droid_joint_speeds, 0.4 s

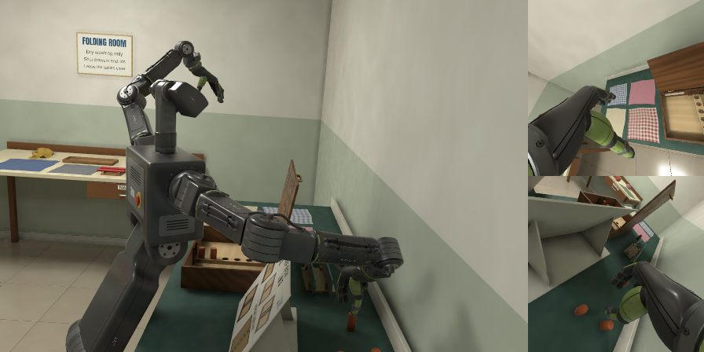R joints 71 87 -80 76 132 -83 -95, 367 -496 191, 1 6 -100, 21 98 6, 42, tips 15 18 124, 24 75 125, 6 75 125, -10 40 66, -21 39 60. L joints 9 126 28 71 121 -95 0, 346 476 635, 0 0 -100, -100 0 0, 96, tips 15 12 123, 21 -106 124, 4 -106 125, -13 -107 122, -28 -104 102. Torso joints 478. Base. Camera -382 -1327 777, 48 85 -23, 88 -48 6

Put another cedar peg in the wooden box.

[0.56, -0.06, -0.97, -0.06, 0.13, 0.26, -0.32, 0.56, 0.000, 0.000, 0.000, 0.000, 0.000, 0.000, 0.000, 0.000, 0.000, 0.000, 0.000, 0.000, 0.000, 0.000, 0.000, 0.00, 0.00, 0.00, 0.00, 0.00, 0.00, 0.00, 0.00, 0.000, 0.000, 0.000, 0.000, 0.000, 0.000, 0.000, 0.000, 0.000, 0.000, 0.000, 0.000, 0.000, 0.000, 0.000, -0.001, 0.000, 0.000, 0.000]
